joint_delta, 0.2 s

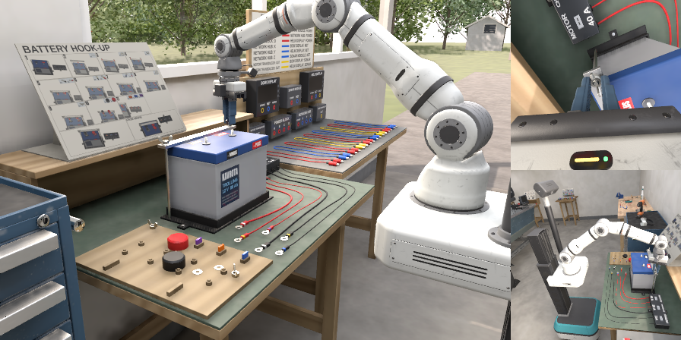R joints 9 46 63 0 70 99, 729 -105 233, 0 0 -100, -95 31 0, 15. Torso joints 467. Base. Camera -48 1008 487, 50 -82 -30, -85 -52 1

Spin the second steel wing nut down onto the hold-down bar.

R500501499500500500514 B500500500
